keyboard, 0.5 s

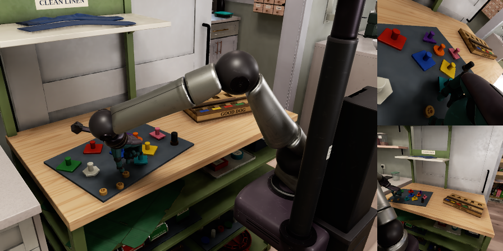R -188 571 848, 1 100 5, 24 -5 97, 17, tips 15 24 124, 15 70 126, 6 43 74, -10 40 66, -21 39 60. Base. Camera 625, 1 45 89, 100 -2 0

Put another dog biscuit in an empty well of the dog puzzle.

> d1 f9
